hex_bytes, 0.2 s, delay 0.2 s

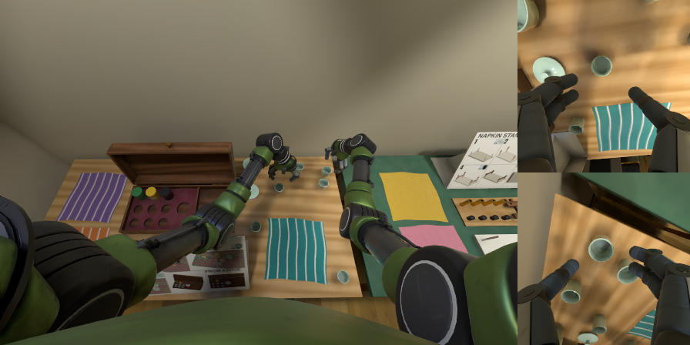R 361 859 538, 0 100 0, 48 0 -88, 64, tips 0 -41 145, 12 40 146, -12 40 147. L 105 813 438, 0 100 0, 97 0 -24, 65, tips 0 41 145, 12 -41 146, -12 -40 147. Base. Head 3 60. Camera 963, 0 87 49, 100 0 0

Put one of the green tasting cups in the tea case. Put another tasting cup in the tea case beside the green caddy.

7FF7F78DE8008008007E38008008008008008008008008008027FE9848067F680F7D2800800800800800800800800800800800800800800
